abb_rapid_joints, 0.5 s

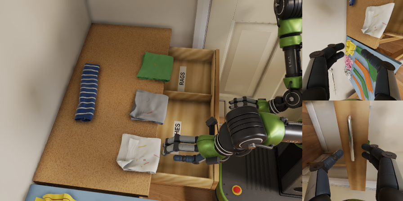R joints -104 -20 74 -44 -71 122, 252 -49 691, 99 4 -14, 14 1 99, 44, tips 0 -31 146, 12 29 147, -12 30 147. L joints 18 -16 134 6 -100 -17, 472 298 961, 85 -1 -53, -53 1 -85, 40, tips 0 29 145, 12 -28 147, -12 -28 146. Torso joints 644. Base. Camera 464 633 1697, 10 -56 -82, -99 -14 -3
T_ROB_R: MoveAbsJ [-103.7,-19.6,74.4,-44.0,-71.4,122.2], vmax, fine, tool0;
T_ROB_R: g_MoveTo 43.8;
T_ROB_R: Set_thumb [0.0,-31.2,145.6];
T_ROB_R: Set_index [11.5,29.5,146.9];
T_ROB_R: Set_middle [-11.5,29.9,146.6];
T_ROB_L: MoveAbsJ [18.0,-16.4,133.8,5.6,-100.1,-16.9], vmax, fine, tool0;
T_ROB_L: g_MoveTo 39.9;
T_ROB_L: Set_thumb [0.0,29.2,145.3];
T_ROB_L: Set_index [11.5,-27.7,146.7];
T_ROB_L: Set_middle [-11.5,-27.9,146.4];
Set_torso [644.0];
Set_base [0.0,0.0,0.0];

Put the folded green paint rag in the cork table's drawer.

T_ROB_R: MoveAbsJ [-82.9,-24.5,101.1,-21.8,-74.8,88.4], vmax, fine, tool0;
T_ROB_R: g_MoveTo 46.4;
T_ROB_R: Set_thumb [0.0,-32.4,145.5];
T_ROB_R: Set_index [11.5,30.9,146.8];
T_ROB_R: Set_middle [-11.5,31.4,146.5];
T_ROB_L: g_MoveTo 40.2;
T_ROB_L: Set_thumb [0.0,30.1,145.2];
T_ROB_L: Set_index [11.5,-28.0,146.4];
T_ROB_L: Set_middle [-11.5,-28.7,146.4];
